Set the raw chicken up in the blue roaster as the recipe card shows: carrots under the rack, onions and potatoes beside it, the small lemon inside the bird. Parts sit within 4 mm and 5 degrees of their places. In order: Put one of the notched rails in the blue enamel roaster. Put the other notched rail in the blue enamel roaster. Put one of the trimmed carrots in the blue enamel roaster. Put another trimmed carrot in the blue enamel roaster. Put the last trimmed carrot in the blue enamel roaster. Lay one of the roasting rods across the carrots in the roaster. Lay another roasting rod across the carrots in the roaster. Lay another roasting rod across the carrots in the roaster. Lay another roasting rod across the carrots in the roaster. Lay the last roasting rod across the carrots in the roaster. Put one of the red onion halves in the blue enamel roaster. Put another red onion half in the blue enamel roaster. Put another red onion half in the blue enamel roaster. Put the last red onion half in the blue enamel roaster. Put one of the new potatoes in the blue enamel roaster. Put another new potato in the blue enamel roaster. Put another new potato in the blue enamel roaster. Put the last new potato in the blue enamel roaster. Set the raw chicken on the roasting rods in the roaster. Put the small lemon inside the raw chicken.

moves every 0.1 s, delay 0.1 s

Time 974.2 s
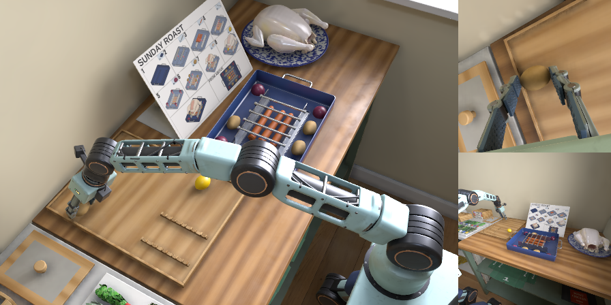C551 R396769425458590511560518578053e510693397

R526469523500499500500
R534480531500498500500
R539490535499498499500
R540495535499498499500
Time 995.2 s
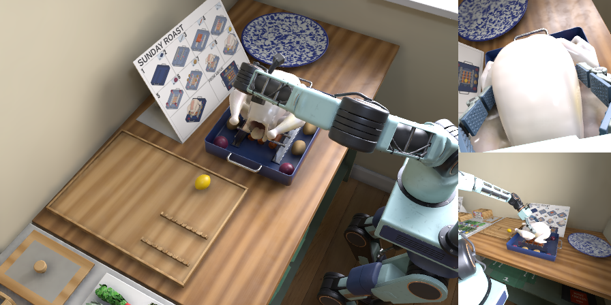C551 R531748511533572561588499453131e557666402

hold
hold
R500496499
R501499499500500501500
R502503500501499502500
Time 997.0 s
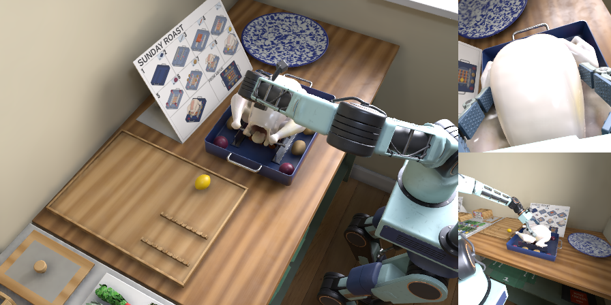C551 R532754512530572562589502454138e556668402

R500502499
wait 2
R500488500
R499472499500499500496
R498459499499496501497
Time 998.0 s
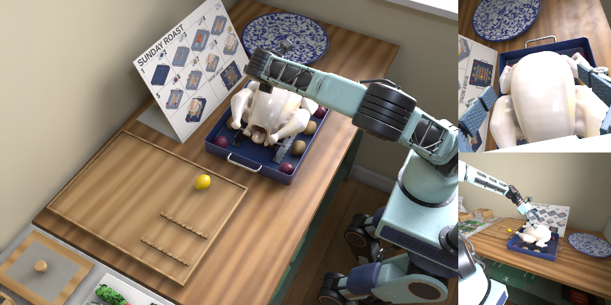C551 R530735510518575563595503469129e571652402

R491498496495481501496
R492500495496482500500
R492500495495482500496
R492500495495482500500
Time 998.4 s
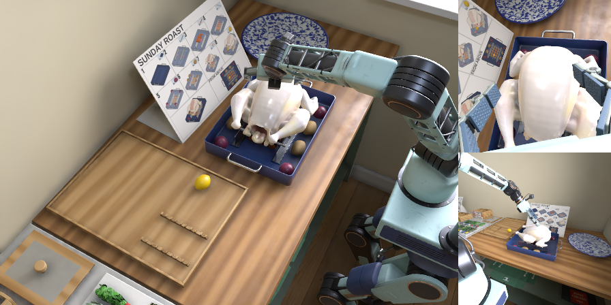C551 R527734509502579561600502493122e580644406

R492500496495482500496
R491500495495482499500
R491500495495482499496
R492501495496482499500
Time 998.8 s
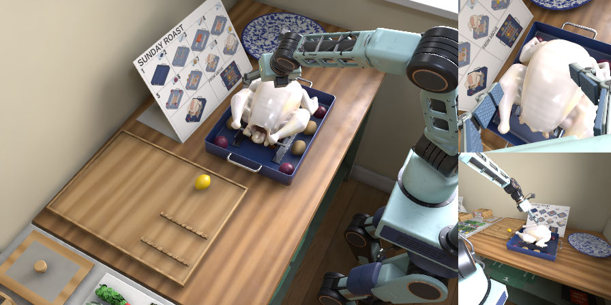C551 R523734506485584552597502524112e593635419

R493500495496482498496
R492499495495482498500
R492500495495482498496
R492500495496482498500
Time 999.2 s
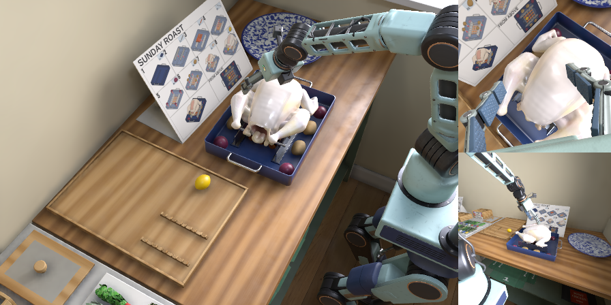C551 R519734504475588540586502550104e599632428

R492500494496482497496
R492500495496481497500
R492500495496481497496
R493500495497482497500
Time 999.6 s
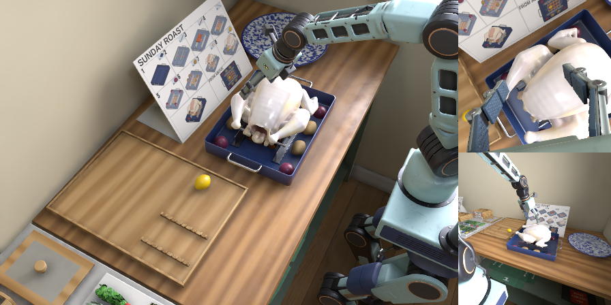C551 R516734502469591529572502570097e599631432

R493500494498482496496
R492500494498481496500
R492501495498481496496
R493501496498482496500
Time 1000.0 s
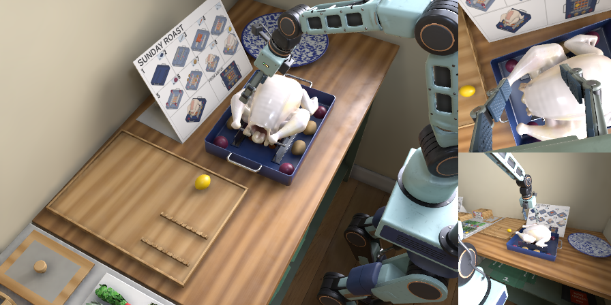C551 R512734499468594515546502589087e595633437

R493500495498482495496
R492500494499481495500
R492500495499481495496
R493500495499482496500
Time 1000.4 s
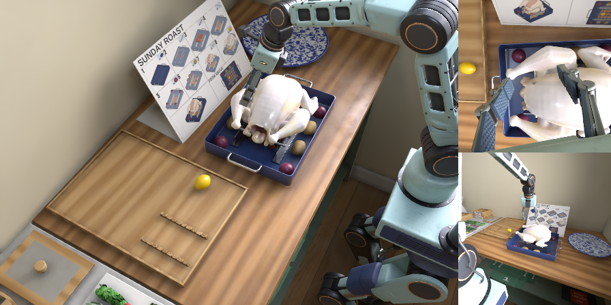C551 R509734497472596505523502597080e591635440

R493500495500482496496
R493500495500482495500
R493501495500482495496
R492501496501482496500
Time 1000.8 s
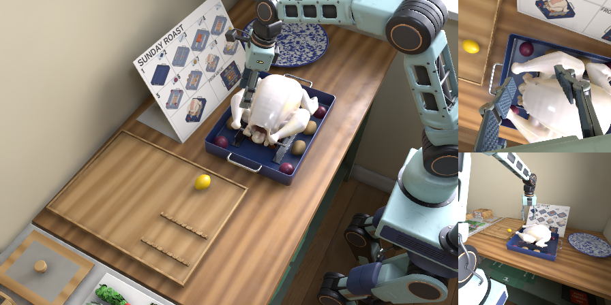C551 R506734495480598496492502600069e584639444

R493500496501482496496
R493500495502482495500
R492500495502482496496
R492500495502482496500e487508500
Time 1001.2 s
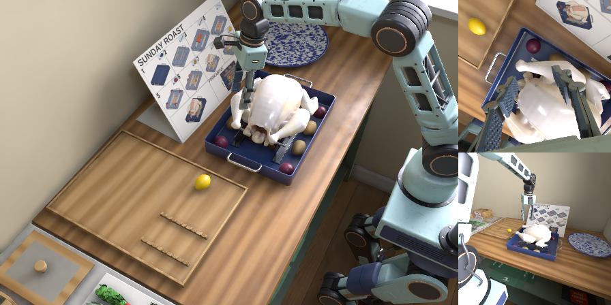C551 R503734493487599494467501595062e580641446

R493500496502482496496e487508499
R493501495503482496500
R493502495503482496496
R492505495503482497500
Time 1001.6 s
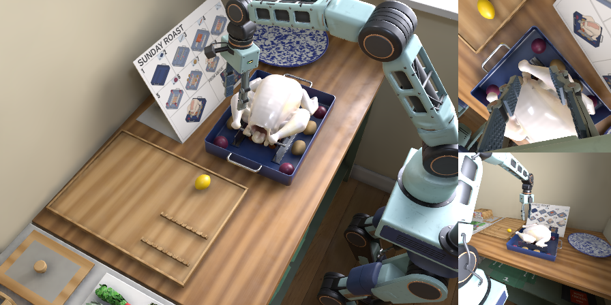C551 R499734490496600495440501580052e573646446

R493511496503483497500
R495515498503488498500
R497517498502494499500
R499511499500497500500
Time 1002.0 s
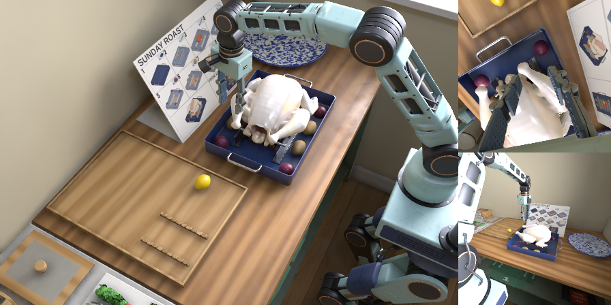C551 R497738489500600499425501566049e570648446

hold
hold
hold
hold
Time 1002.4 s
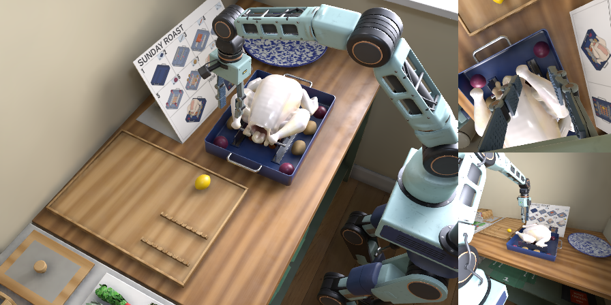C551 R496741489500600499423501564049e570649446

B500503500
B500508500
B500513500
B500518500
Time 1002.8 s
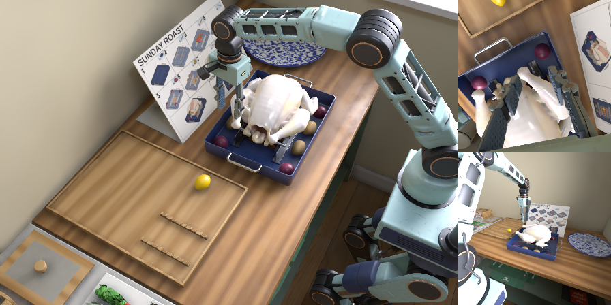C551 R495741486500600499423501564049e568649444

B500523500
B500527500
B500531499
B500533499
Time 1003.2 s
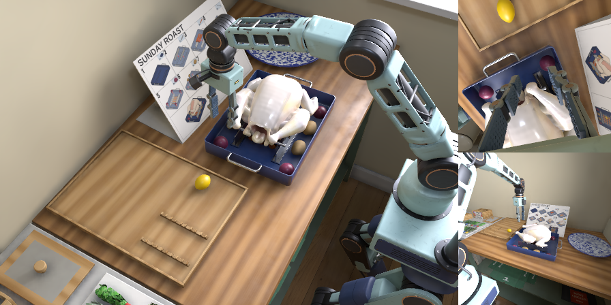C551 R489741476500600499423501564049e562649434

B500534500
B500535500
B500536500
B500536500
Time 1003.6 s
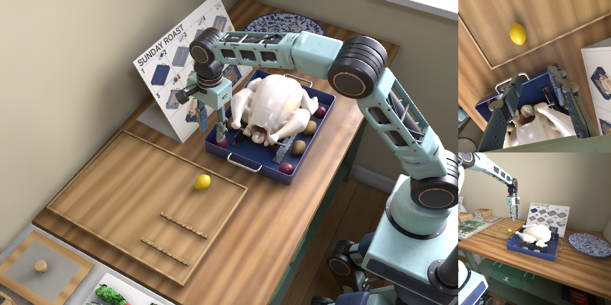C551 R482741463500600499423501564049e555649420

B500533500
B500531499
B500528499
B500524500
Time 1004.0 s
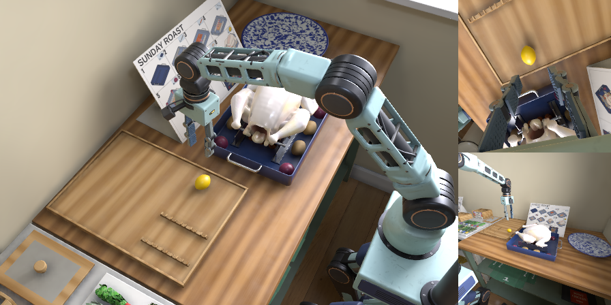C551 R475741451500600499423501564049e548649408

B500520500
B500515500
B500510500
B500505500
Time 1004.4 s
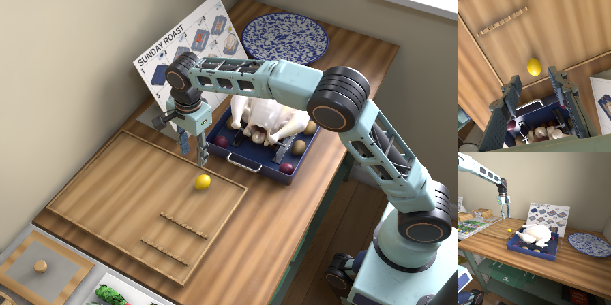C551 R471741445500600499423501564049e545649402

hold
hold
hold
hold
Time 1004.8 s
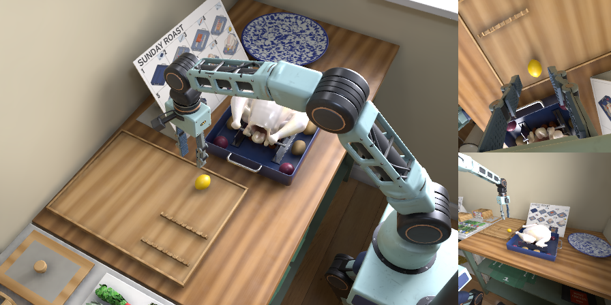C551 R471741444500600499423501564049e544649401

R500506500
R501513500
R501524499
R501533499
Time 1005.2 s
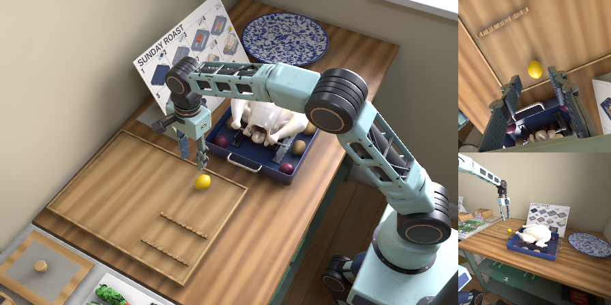C551 R472747444500600499423501564049e543650402

R501537499
R501536499
R501527499
R501516499
